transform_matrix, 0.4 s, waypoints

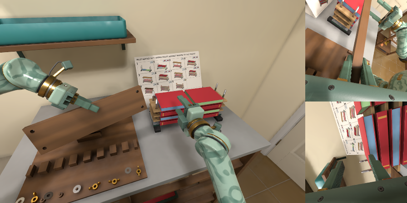R 588 49 181, 83 55 -6, -6 -2 -100, 56. L 431 326 221, 33 -69 -65, -69 -64 34, 18. Base. Head 18 37. Camera 159 27 511, 76 24 -60, 31 -95 0
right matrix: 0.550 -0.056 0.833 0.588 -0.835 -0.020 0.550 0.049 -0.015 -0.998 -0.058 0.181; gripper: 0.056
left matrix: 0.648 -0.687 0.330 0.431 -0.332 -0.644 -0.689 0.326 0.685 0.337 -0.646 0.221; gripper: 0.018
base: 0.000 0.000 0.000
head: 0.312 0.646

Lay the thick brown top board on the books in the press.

right matrix: 0.743 -0.029 0.668 0.527 -0.669 -0.005 0.743 0.060 -0.018 -1.000 -0.023 0.220
left matrix: 0.860 -0.460 0.221 0.440 -0.034 -0.483 -0.875 0.255 0.510 0.745 -0.431 0.263; gripper: 0.000
head: 0.314 0.646
